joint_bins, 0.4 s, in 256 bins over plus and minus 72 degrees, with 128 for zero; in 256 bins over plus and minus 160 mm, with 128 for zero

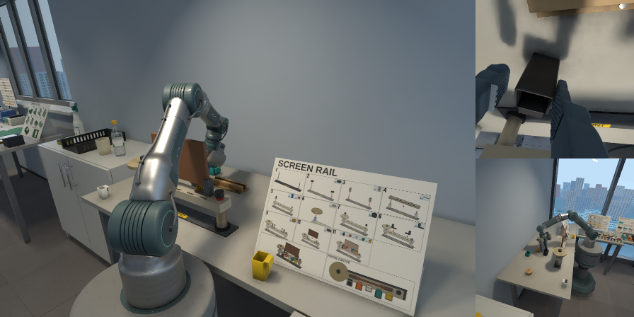R joints -42 49 72 19 76 -138, 433 465 63, -41 6 -91, -13 -99 0, 55. Torso joints 63. Base. Camera -145 -645 588, 54 77 -34, 80 -59 -7

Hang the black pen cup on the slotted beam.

128 128 127 128 129 128 112 128 128 128 128
